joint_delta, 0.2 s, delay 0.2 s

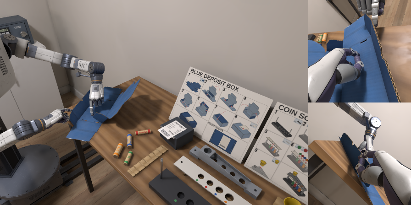R joints -4 25 -6 123 69 -47 -51, 478 -113 798, 50 42 -76, 37 69 62, 0, tips 33 78 95, 30 107 122, 5 40 64, -10 38 59, -22 37 54. L joints 60 20 -56 76 80 -76 -42, 590 23 794, 0 3 -100, -8 100 3, 0, tips 33 -78 94, 26 -110 122, 5 -40 64, -10 -38 59, -22 -38 55. Torso joints 583. Base. Camera 962 -979 1553, -3 81 -58, 100 4 0

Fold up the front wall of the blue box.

R694518430376483355592500t500500499i498507497m500500500r501500501l500500500 L501497492498493495502500t500500500i506502501m500500500r500500500l500500500 B500500500
